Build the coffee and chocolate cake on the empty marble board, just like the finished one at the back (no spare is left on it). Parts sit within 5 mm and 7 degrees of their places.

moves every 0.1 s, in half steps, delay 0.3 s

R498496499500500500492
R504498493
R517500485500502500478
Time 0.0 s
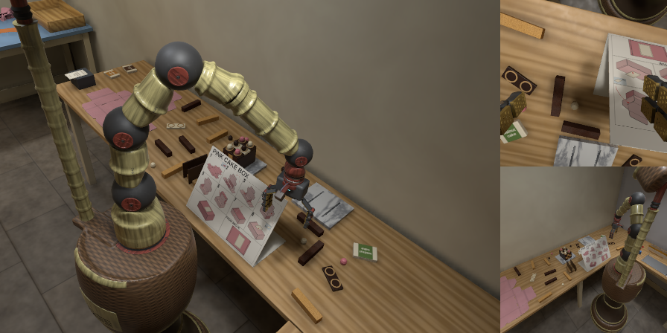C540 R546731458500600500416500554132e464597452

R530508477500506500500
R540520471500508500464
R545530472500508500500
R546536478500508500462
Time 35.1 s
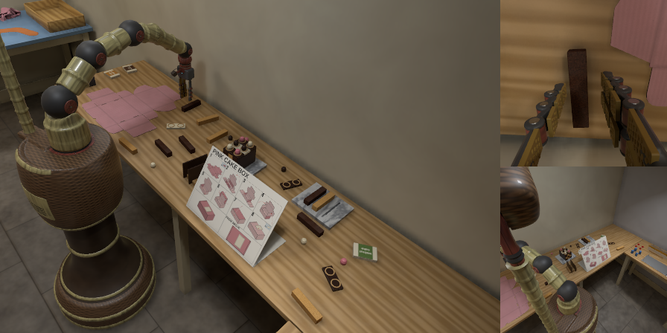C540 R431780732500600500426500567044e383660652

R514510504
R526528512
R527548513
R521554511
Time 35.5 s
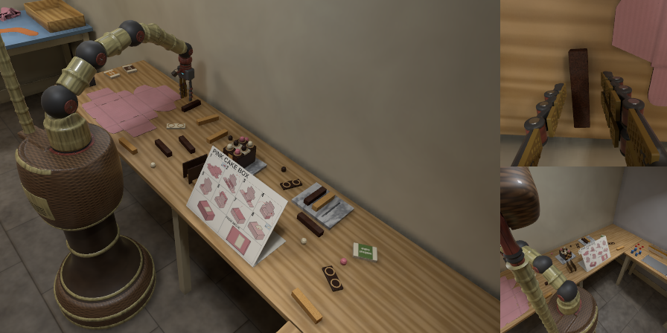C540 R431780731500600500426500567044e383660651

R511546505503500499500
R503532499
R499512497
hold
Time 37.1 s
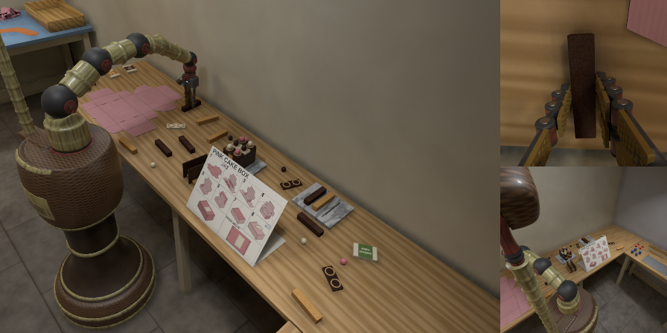C540 R437794735500600500426500567028e387675655

R499448497500496500500
R501424498500480500500
R499426494500462500500
R500436496500450500500
R500452496500444500500
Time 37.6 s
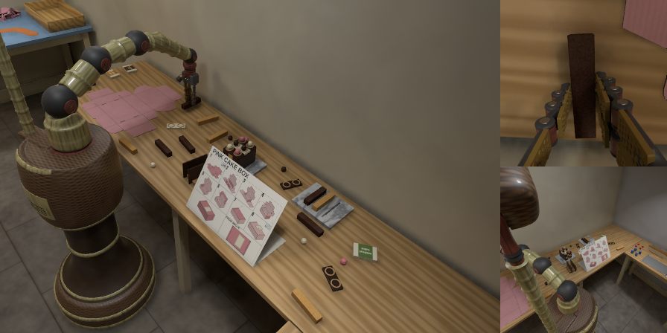C540 R437788735500600500425500566028e386672654

R499462497499442502500
R499462497499440502500
R501460498500442500500
R500460496502442501500
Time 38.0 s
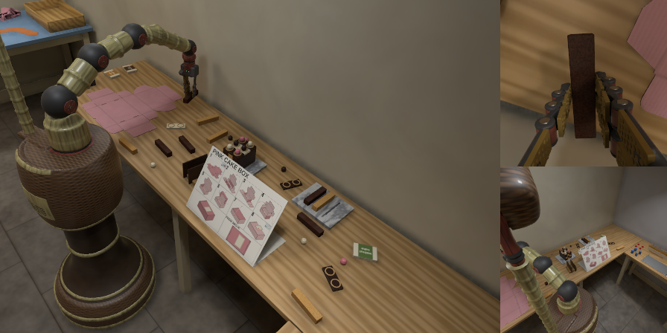C540 R436777734501600500408500540028e385664652

R500460496502442501500
R500460496500442500500
R499460497500442500500
R499462497500442500500
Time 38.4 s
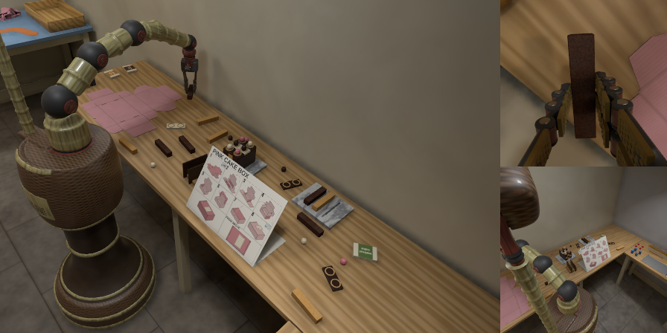C540 R436770735500600500400500495028e385660651

R500468496500444500500
R500470496500446500500
R500478496500458500500
R499486497500470500500
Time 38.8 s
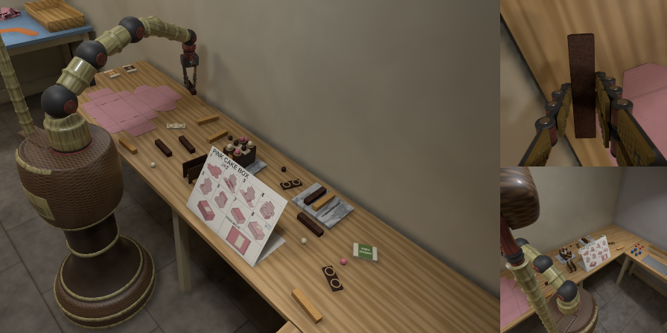C540 R436762735500600500410500456028e384656650

R499494497500484500500
hold
hold
hold
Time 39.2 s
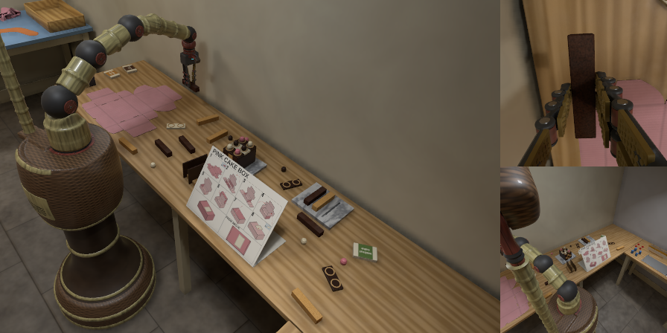C540 R436759735500600500426500433028e384654649

R499496494
hold
B499496500
B498490500
B496482500
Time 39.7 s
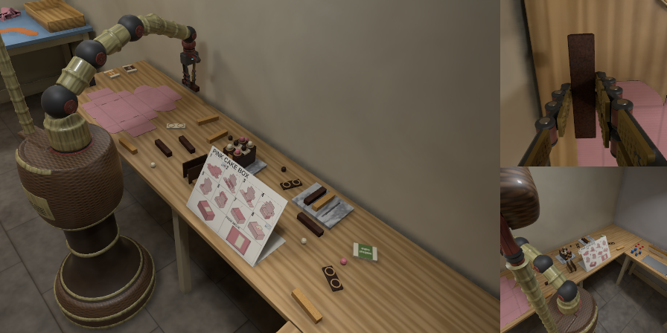C540 R436759735500600500426500432028e384654649

B494475500
B491467500
B490461500
B488454500
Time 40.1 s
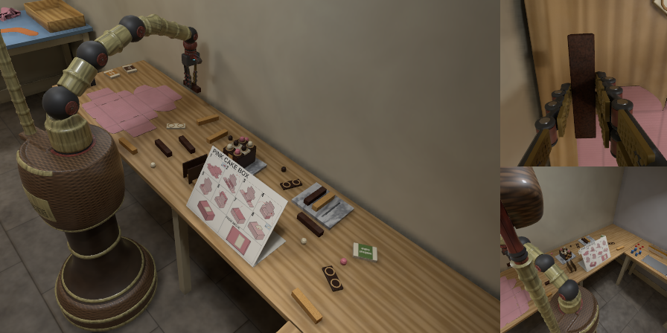C540 R440759731500600500426500432028e386654647

B487449499
B486443499
B485439500
B484435500
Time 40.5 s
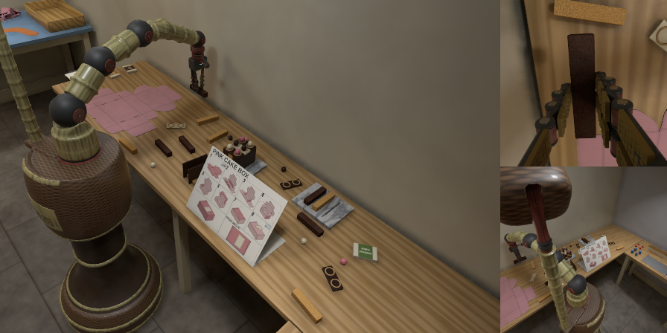C540 R451759718500600500426500432028e397654635

B483432500
B483430499
B482428499
B482428499
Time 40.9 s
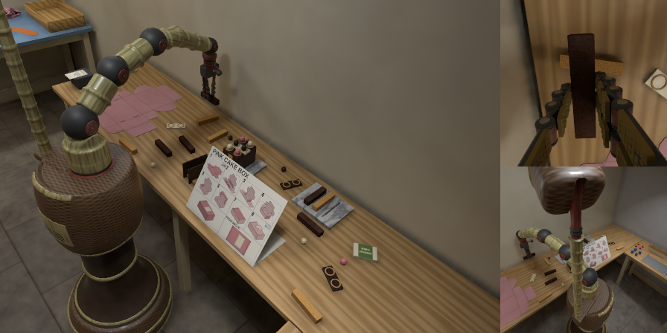C540 R469759699500600500426500433028e413654617

B482428500
B483430500
B483432500
B484435499
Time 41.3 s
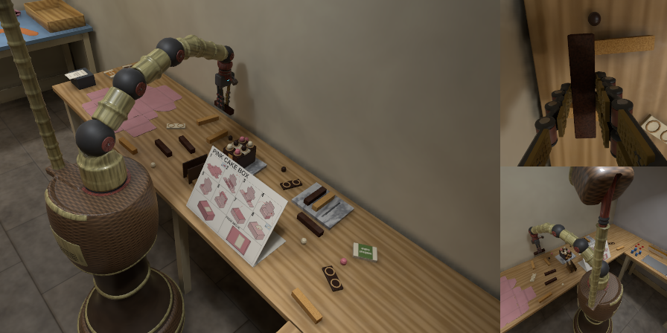C540 R489759677500600500426500433028e434654595

B484439499
R499496497 B486443500
B487448500
B489454500
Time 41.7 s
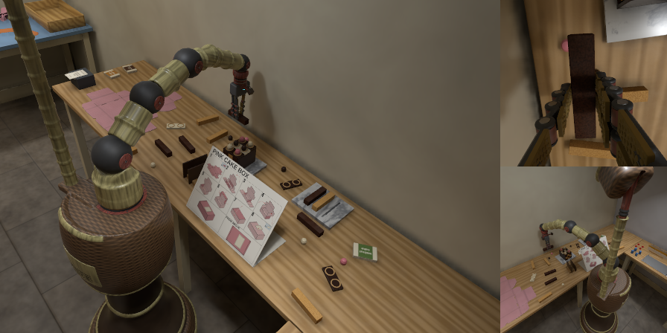C540 R508759656500600500426500433028e453654574

B490461500
B492468500
B494475500
B496482500
